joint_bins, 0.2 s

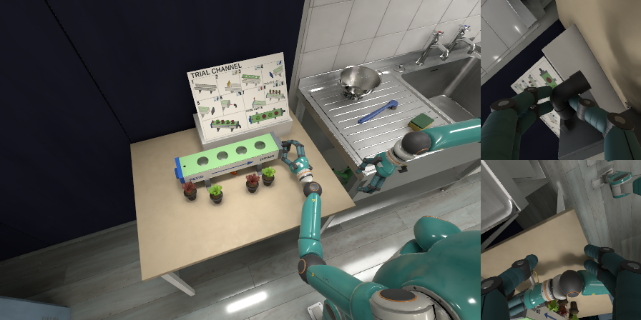R joints 89 52 -73 116 -95 69 107, 411 -28 143, 12 30 -95, -92 39 0, 64, tips 0 -41 146, 12 40 147, -12 40 147. L joints 36 13 -25 76 -66 -30 49, 689 139 93, 100 0 6, 4 63 -78, 20, tips 0 19 144, 12 -19 146, -12 -17 145. Torso joints 481. Base. Camera 99 537 933, 56 -16 -81, -31 -95 -2

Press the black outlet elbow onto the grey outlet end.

128 128 128 128 128 128 128 129 128 128 128 128 128 128 128 128 128 137 118 134 107 122 121 140 10 128 128 128 128 128 128 128 128 128 128 128 128 128
